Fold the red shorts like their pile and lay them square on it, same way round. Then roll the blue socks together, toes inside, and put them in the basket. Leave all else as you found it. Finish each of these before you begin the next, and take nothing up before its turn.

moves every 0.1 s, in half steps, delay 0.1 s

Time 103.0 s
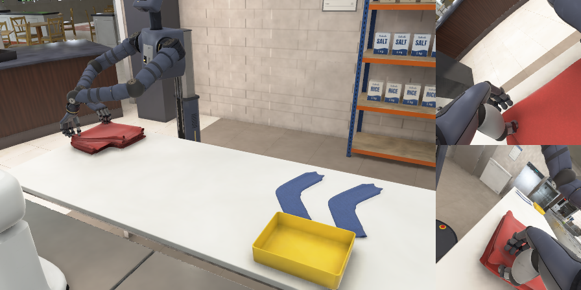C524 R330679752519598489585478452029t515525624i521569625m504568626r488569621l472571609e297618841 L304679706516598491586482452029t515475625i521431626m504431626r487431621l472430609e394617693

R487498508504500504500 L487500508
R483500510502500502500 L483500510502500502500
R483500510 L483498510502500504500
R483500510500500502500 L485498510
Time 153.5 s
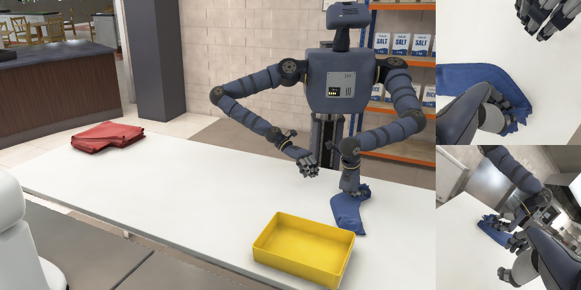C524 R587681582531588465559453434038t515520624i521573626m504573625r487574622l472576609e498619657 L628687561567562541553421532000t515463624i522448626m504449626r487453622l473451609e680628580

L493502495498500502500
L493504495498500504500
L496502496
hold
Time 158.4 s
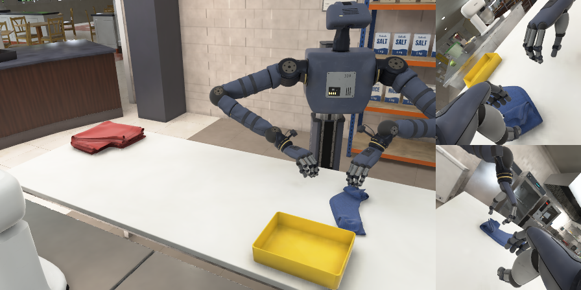C524 R587681582531588465559453434038t515520624i521573626m504573625r487574622l472576609e498619657 L628678561493600495585509553069t515495625i521411626m504411626r487411622l472408608e730638598

L524500513t500513498i500488498m500487499
L526500513r500492499
L526500515498498502500m500498500r500497499
L528500515
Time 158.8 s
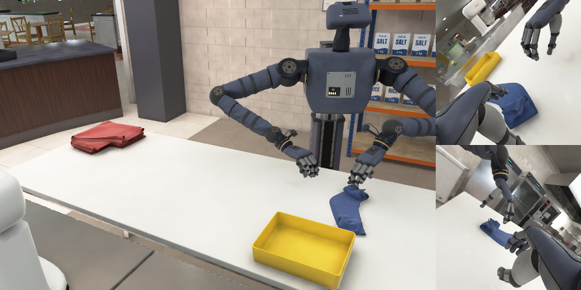C524 R587681582531588465559453434038t515520624i521573626m504573625r487574622l472576609e498619657 L634678564491599494584510553096t515512623i521394624m504394625r487393622l472396602e736637601

L528502517
L528502517498500502500
L528502517
L528502515
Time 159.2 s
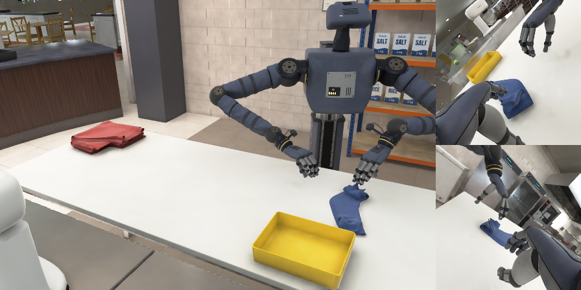C524 R587681582531588465559453434038t515520624i521573626m504573625r487574622l472576609e498619657 L640678568490599493584512553096t515512623i521394624m504394625r487393621l472396602e742635607

L526502515500500502500
L526504515
L524504515498498502500
L524508515
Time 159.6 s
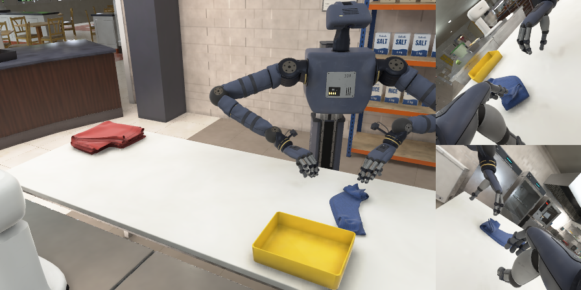C524 R587681582531588465559453434038t515520624i521573626m504573625r487574622l472576609e498619657 L645679570489599493583513553096t515512623i521394624m504394625r487393621l472396602e748633612

L522516514500500500500
L519520512
L513524509
L507524505
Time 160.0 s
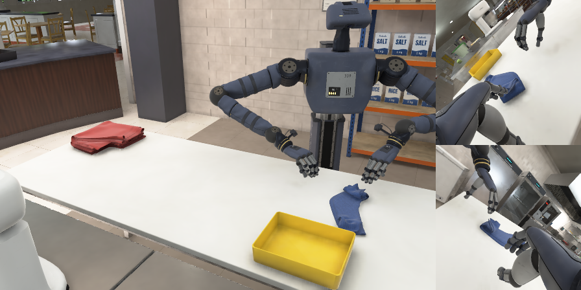C524 R587681582531588465559453434038t515520624i521573626m504573625r487574622l472576609e498619657 L649682573488599492583514554096t515512623i521394624m504394625r487393621l472396602e751633616

L502522502
L500520500e498502498
L498518498
L498516496
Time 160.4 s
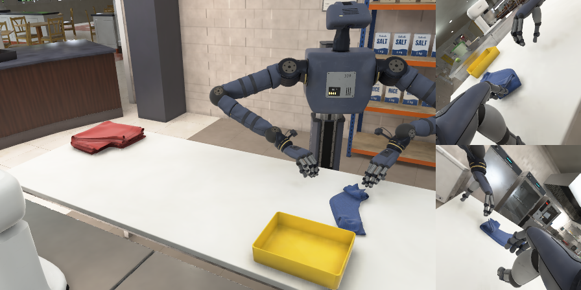C524 R587681582531588465559453434038t515520624i521573626m504573625r487574622l472576609e498619657 L650687574488599493583514554096t515512623i521394624m504394625r487393621l472396602e751634616

L498510500
hold
hold
hold
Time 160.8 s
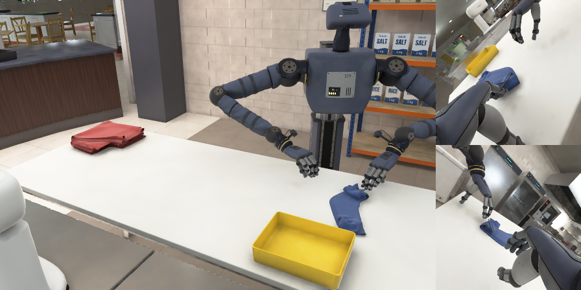C524 R587681582531588465559453434038t515520624i521573626m504573625r487574622l472576609e498619657 L649689573488599493583514554096t515512623i521394624m504394625r487393621l472396602e750634616

hold
L496500496
L491500495
L489498493
L489498491
L487498491
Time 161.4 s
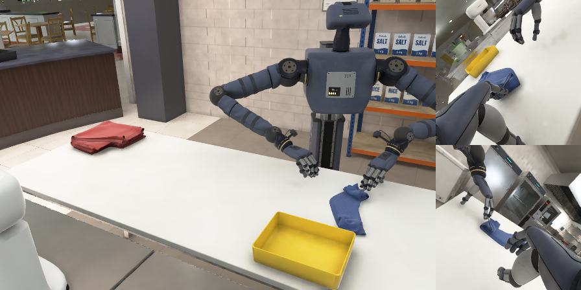C524 R587681582531588465559453434038t515520624i521573626m504573625r487574622l472576609e498619657 L647689572488599493583514554096t515512623i521394624m504394625r487393621l472396602e748636614

L485500490
L483500490
L481500488
L481500488
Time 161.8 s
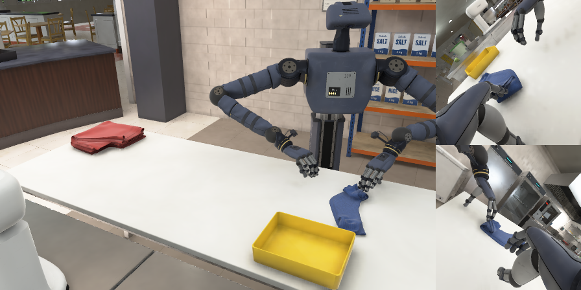C524 R587681582531588465559453434038t515520624i521573626m504573625r487574622l472576609e498619657 L644689570488599493583514554096t515512623i521394624m504394625r487393621l472396602e745638612

L481500488
L480498486
L478498486
L478500486
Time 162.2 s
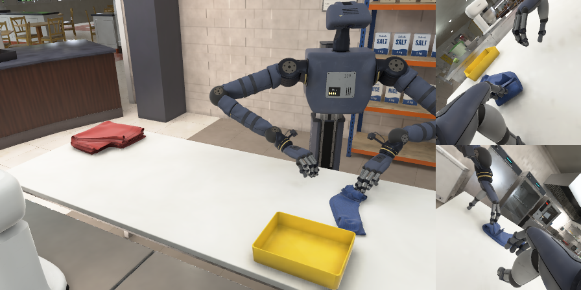C524 R587681582531588465559453434038t515520624i521573626m504573625r487574622l472576609e498619657 L639688567488599493583514554096t515512623i521394624m504394625r487393621l472396602e741639608

L480502486
L481500488
L481500488
L480500486
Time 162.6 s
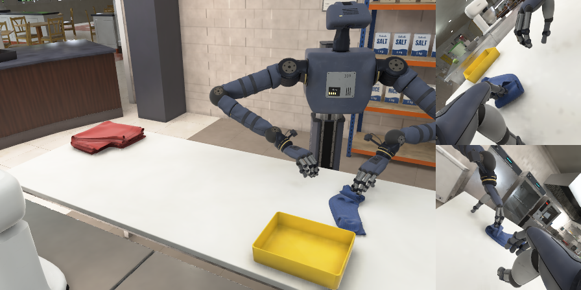C524 R587681582531588465559453434038t515520624i521573626m504573625r487574622l472576609e498619657 L635689564488599493583514554096t515512623i521394624m504394625r487393621l472396602e737641605

L480502486500500498500
L483502488502500496500
L483502490
L485502492502500498500
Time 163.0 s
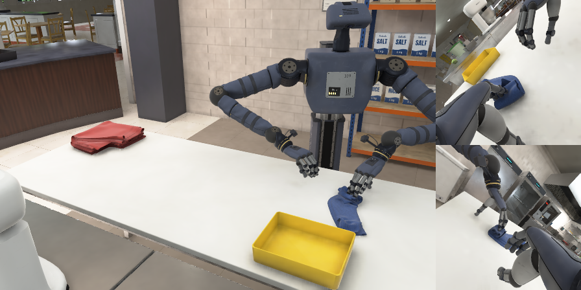C524 R587681582531588465559453434038t515520624i521573626m504573625r487574622l472576609e498619657 L631689561490599493583512554096t515512623i521394624m504394625r487393621l472396602e732642602

L487502493502500498500
L489502493502500498500
L491502493
hold
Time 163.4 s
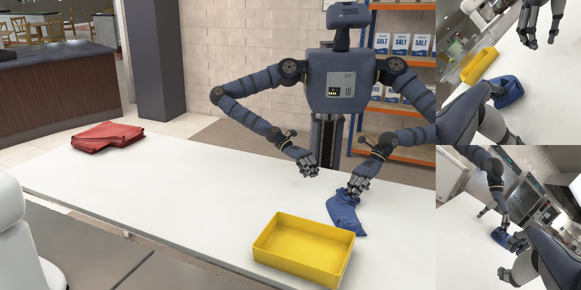C524 R587681582531588465559453434038t515520624i521573626m504573625r487574622l472576609e498619657 L628690560492600495584510554096t515512623i521394624m504394625r487393621l472396602e729642600

hold
L500500500
hold
Lt500491501i500504501m500505500r500505500l500502502
L500494500t500490501i500512501m500513500r500513500l500508505
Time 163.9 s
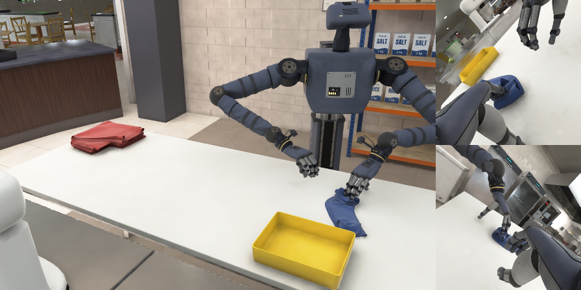C524 R587681582531588465559453434038t515520624i521573626m504573625r487574622l472576609e498619657 L628690560491599495584510554096t515510623i521395625m504395625r487394621l472396602e729643600

L500488500498500502500t500491501i500513501m500513500r500513500
L500482498t500493500i500505500m500505500r500506500
L498480498498500504500t500497500m500501500r500505500
L494476497496500504500t500491501i500503500m500502500r500505500l501506502
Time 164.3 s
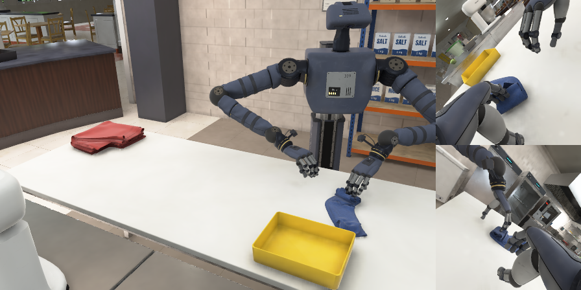C524 R587681582531588465559453434038t515520624i521573626m504573625r487574622l472576609e498619657 L628686559490599493583512554079t515499624i521405625m504405625r487406621l472404607e729642600

L491476495496500504500t500499500i500503500r500501500l501500500
L485478492496500504500t500494500m500501500r500502500l500504502
L481482488498500504500t500503500m500501500r500498500l500499500
L476488485498500504500
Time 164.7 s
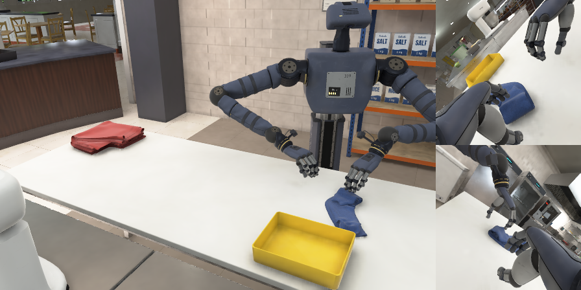C524 R587681582531588465559453434038t515520624i521573626m504573625r487574622l472576609e498619657 L624681557486599491583516553073t515496625i521408625m504408625r487409621l472407608e728641599

L472496483
L470502481
L472504481
L478506486500500498500
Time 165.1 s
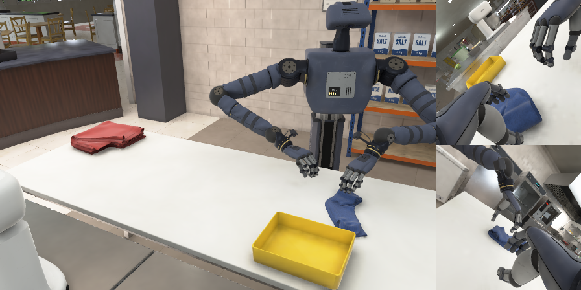C524 R587681582531588465559453434038t515520624i521573626m504573625r487574622l472576609e498619657 L618682553485599491583517553075t515499625i521408625m504408625r487408621l472406608e722642596

L485510492e483496488
L491514493502500498500e487498491
L493520495504500496500e485502496
L496524498504500496500e488506497
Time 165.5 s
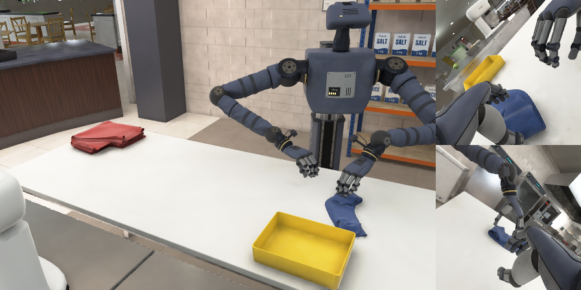C524 R587681582531588465559453434038t515520624i521573626m504573625r487574622l472576609e498619657 L616685552488599492583514553075t515499625i521408625m504408625r487408621l472406608e718642594

L498526498502500496500
L498524498502500498500
L498520500502500498500
hold
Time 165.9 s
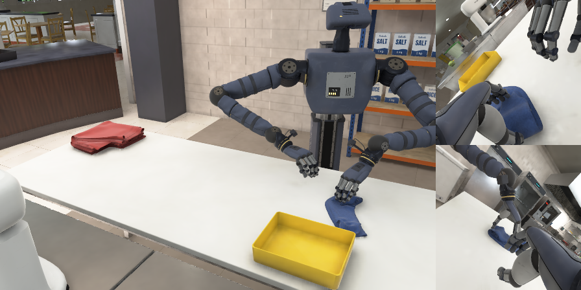C524 R587681582531588465559453434038t515520624i521573626m504573625r487574622l472576609e498619657 L615690551490599494584512554075t515499625i521408625m504408625r487408621l472406608e716644594

L500504500
Lt500499500
hold
L502502500t500497500i500504500m500504500r500505500l500504501
L506502503502500498500t500489500i500512500m500512500r500513500l500511502
L509504505504500496500t500489500m500512500l500511501
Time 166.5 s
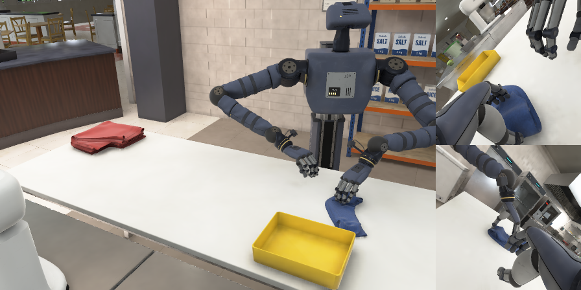C524 R587681582531588465559453434038t515520624i521573626m504573625r487574622l472576609e498619657 L616690552491599495584510554067t515495625i521413626m504413625r487413621l473412609e716643594

L511504507t500489500i500511500m500512500r500512500l500513500
L513502507t500490500i500512500m500512500r500512500l500511500
L513500509t500490500i500511500m500511500r500507500l500505500
L511500509498500502500t500490500i500506500m500505500r500505500l500505500
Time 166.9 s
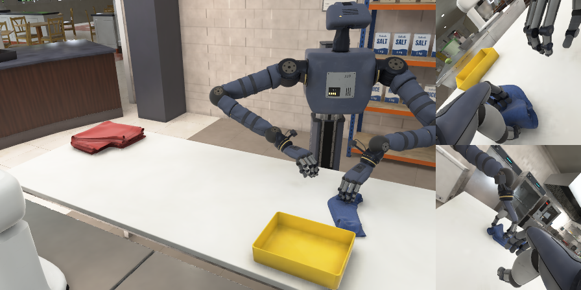C524 R587681582531588465559453434038t515520624i521573626m504573625r487574622l472576609e498620657 L619690553493600496584509554039t515482625i521428626m504428625r487428621l472426609e719643594

L513502509t500494499i500505499m500502499r500506500l500507500
L513502509t502478494i500514497m500508498r500508500l500509500
L509500505498500502500t504465486i499522493m500513496r500507500l500507500
L506500503t503472489i499517494m500511497r500505500l500505500
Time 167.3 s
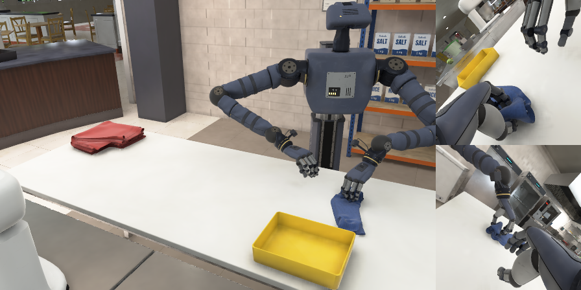C524 R587681582531588465559453434038t515520624i521573626m504573625r487574622l472576609e498619657 L621691555491599494584511554012t516464621i521438624m504436624r487436622l472434609e722644596

L506500503t502485495i500512497m500507499r500505500l500505500
L504500504500500502500t501495499i500508498m500504500
L504500504498500502500t501501501i500505500m500502501r500505500l500504500
L506500503498500502500t500507503i500502501m500501501r500505500l500504500
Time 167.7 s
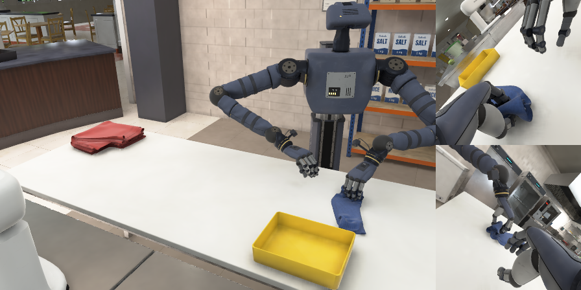C524 R587681582531588465559453434038t515520624i521573626m504573625r487574622l472576609e498619657 L622691556490599493584512553013t515466622i521438625m504438625r487440622l472439609e723644597

L506500503498500502500t500507502
L507502505498500504500t500503501m500502500r501504500l500503500
L507502505498500504500i500503499
L506500503498500504500m500502500
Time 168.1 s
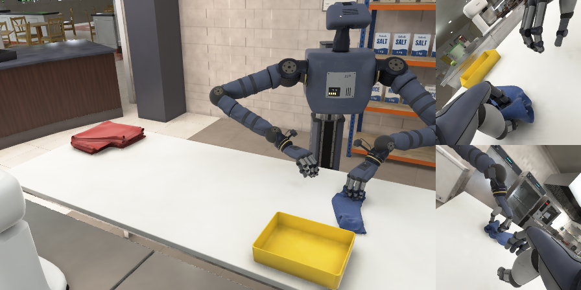C524 R587681582531588465559453434038t515520624i521573626m504573625r487574622l472576609e498619657 L623690556487599492583515553018t515472624i521440626m504439625r488445622l472443609e726644599

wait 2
L500502500
Lt500498500
hold
Lr500501499l500501500
L500502500500500498500t500501500i500498500m500498500r499498500l500498501
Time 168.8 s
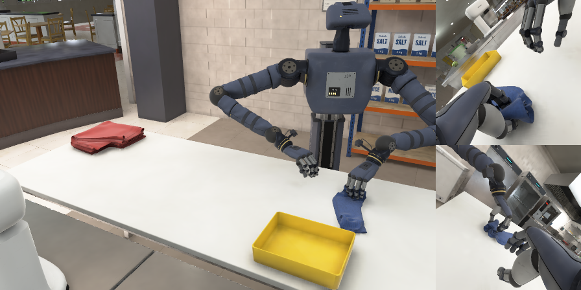C524 R587681582531588465559453434038t515520624i521573626m504573625r487574622l472576609e498619657 L624691557486599492583516553017t515472625i521440625m504440626r488446622l472444609e726644600

L502502502502500496500t499511501i500486502m500486501r499489501l499487502
L502502502504500496500t499522500i500473501m500476501r499469501l499470501
L502502502504500496500t500523500i500472500m500474500r500466499l500469498
L504502502t500521499i500478498m500478498l501482498
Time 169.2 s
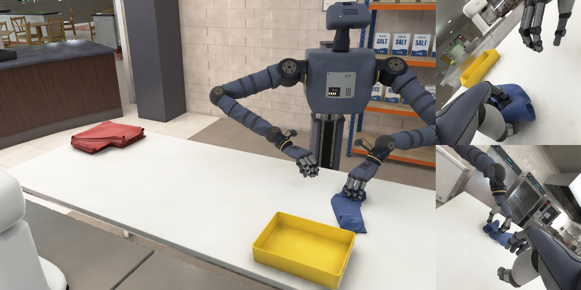C524 R587681582531588465559453434038t515520624i521573626m504573625r487574622l472576609e498619657 L624690557489599493584513553056t515488625i521416627m504418627r487418623l471417611e726644599

L506504503502500496500t501516498i500491498m500489498l502490497
L506504503502500496500t500512498i500498500m500497500l501495498
L504502504502500498500t500508498i500501500m500501500
L504500504502500498500
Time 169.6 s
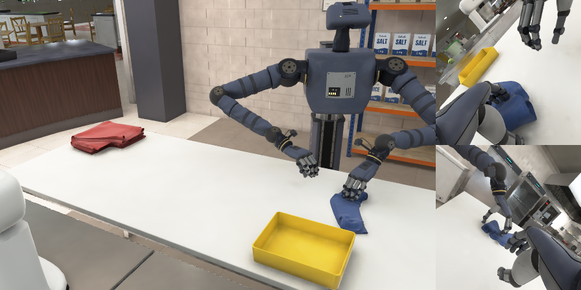C524 R587681582531588465559453434038t515520624i521573626m504573625r487574622l472576609e498620657 L625691558492600495584510554082t515504623i521407626m504408625r487408621l473408608e726643599

L506500503t501500500i500501500
L504500504t500495501
L504500504502500500500t500493501
L504498504502500498500t500494501
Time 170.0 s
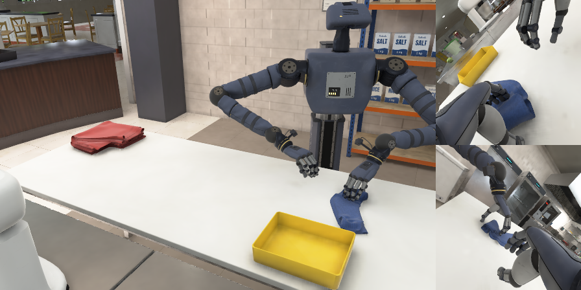C524 R587681582531588465559453434038t515520624i521573626m504573625r487574622l472576609e498619657 L626691559493600496584509554078t515501624i521408625m504408625r487408621l473409608e726643599

L506500503
L504500504
L504500504502500498500
L504500504
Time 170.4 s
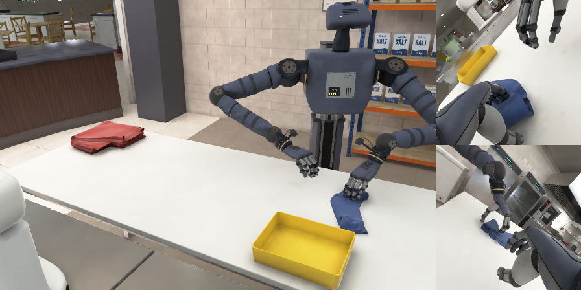C524 R587681582531588465559453434038t515520624i521573626m504573625r487574622l472576609e498619657 L627691559494600496584507554075t515498624i521408625m504408625r487408621l473409608e727643599

L504500504
L504500502
hold
hold
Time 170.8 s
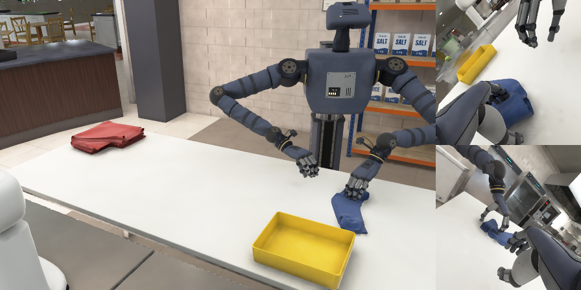C524 R587681582531588465559453434038t515520624i521573626m504573625r487574622l472576609e498619657 L628691560494600496584507554075t515498624i521408625m504408625r487408621l473409608e728642599

hold
L500498502497500506500
L502494502493500511500
L504492504490500515500
L504492502490500515500
